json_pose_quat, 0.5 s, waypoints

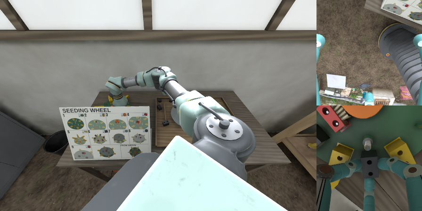R 584 -283 863, 1 0 -100, -41 -91 0, 28, tips 0 -21 146, 20 12 146, -19 11 146. L 496 190 1209, 0 0 -100, 0 -100 0, 142, tips 0 82 147, 71 -41 147, -71 -41 147. Base. Head -50 46. Camera 79 -62 1447, 44 -53 -72, -77 -64 0
{"right": {"position": [0.584, -0.283, 0.863], "rotation": [0.001, 0.978, -0.211, 0.004], "gripper": 0.028, "thumb": [0.000, -0.021, 0.146], "index": [0.020, 0.012, 0.146], "middle": [-0.019, 0.011, 0.146]}, "left": {"position": [0.496, 0.190, 1.209], "rotation": [0.000, 1.000, 0.000, -0.001], "gripper": 0.142, "thumb": [0.000, 0.082, 0.147], "index": [0.071, -0.041, 0.147], "middle": [-0.071, -0.041, 0.147]}, "base": [0.000, 0.000, 0.000], "head": [-0.873, 0.802]}

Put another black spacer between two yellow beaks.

{"right": {"position": [0.584, -0.283, 0.862], "rotation": [0.002, 0.978, -0.211, 0.004], "gripper": 0.036, "thumb": [0.000, -0.026, 0.146], "index": [0.023, 0.013, 0.147], "middle": [-0.022, 0.013, 0.146]}, "left": {"position": [0.497, 0.190, 1.208]}, "base": [-0.001, -0.001, 0.000]}
